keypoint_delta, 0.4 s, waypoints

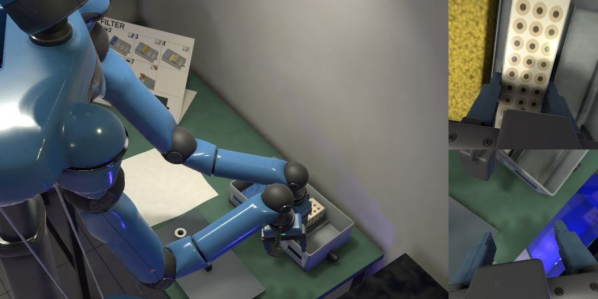R 232 1301 957, 22 97 11, 98 -22 -3, 79. L 281 1409 1131, 13 98 11, 65 0 -76, 55. Base. Camera 1461, 4 70 71, 100 -5 0

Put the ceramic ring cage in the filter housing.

R500500500499500500499500500 L499511501510500487491501510 B500500500
